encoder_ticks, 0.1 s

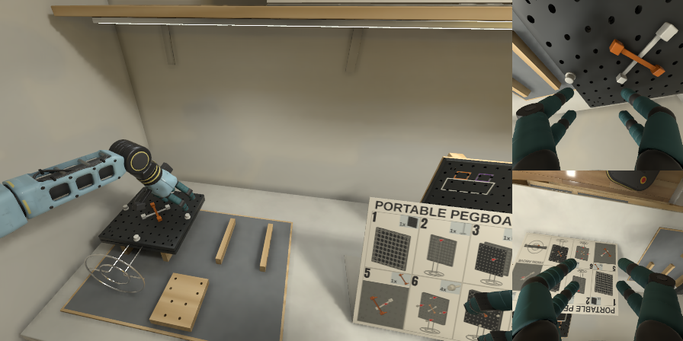R joints 137 74 -114 138 -79 81 134, 382 -213 1155, 32 11 -94, -32 95 0, 55, tips 19 -36 131, 19 35 131, -19 36 131, -19 -36 131. L joints 75 74 -81 85 85 -57 -87, 572 453 1003, 45 -6 -89, 14 99 0, 63, tips 18 40 131, 19 -40 131, -19 -40 131, -19 40 131. Torso joints 767. Base. Head 21 34. Camera 136 33 1486, 77 30 -57, 36 -93 0
3607,2891,755,3618,1144,2974,3575,55,19,-36,131,19,35,131,-19,36,131,-19,-36,131,2905,2894,1121,3013,3017,1399,1057,63,18,40,131,19,-40,131,-19,-40,131,-19,40,131,767,0,0,2048,2289,2439

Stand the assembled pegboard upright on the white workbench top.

3607,2891,755,3618,1143,2973,3575,56,19,-36,131,19,36,131,-19,35,131,-19,-35,131,2912,2896,1127,3014,3019,1386,1057,64,18,40,131,19,-41,131,-19,-40,131,-19,40,132,767,0,0,2048,2288,2439
